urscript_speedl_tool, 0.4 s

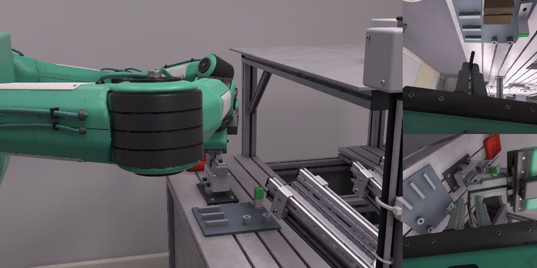R 30 293 1058, 5 64 76, 4 -77 64, 18. L 26 317 1101, -3 76 -64, 100 -1 -6, 5. Base. Camera 473, 0 25 97, 100 1 0

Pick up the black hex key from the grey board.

speedl(in_tool([0.001, 0.001, 0.017, 0.00, 0.01, 0.00]), a=5) # right
rq_move(214) # right
speedl(in_tool([0.000, 0.000, 0.001, 0.00, 0.00, 0.00]), a=5) # left
rq_move(255) # left
set_base([0.000, 0.000, 0.000])
